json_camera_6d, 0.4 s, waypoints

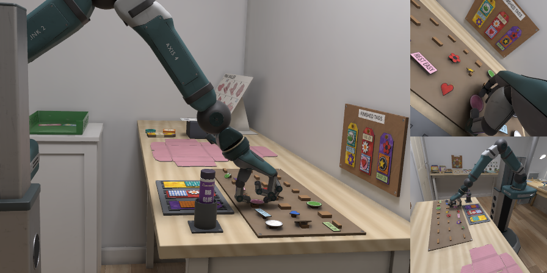R 122 159 1082, -4 99 17, 99 1 14, 18, tips 17 23 107, 17 69 108, 7 44 67. Base. Camera 343, 4 -98 -17
{"arm": {"position": [0.122, 0.159, 1.082], "rotation": [-0.140, -0.172, 0.975, 0.990, 0.011, 0.144], "gripper": 0.018, "thumb": [0.017, 0.023, 0.107], "index": [0.017, 0.069, 0.108], "middle": [0.007, 0.044, 0.067]}, "base": [0.000, 0.000, 0.000]}

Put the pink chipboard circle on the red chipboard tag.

{"arm": {"position": [0.088, 0.130, 1.090], "rotation": [-0.176, -0.170, 0.970, 0.984, 0.008, 0.180], "gripper": 0.014, "thumb": [0.016, 0.024, 0.106], "index": [0.017, 0.065, 0.107], "middle": [0.006, 0.044, 0.067]}, "base": [0.000, 0.000, 0.000]}
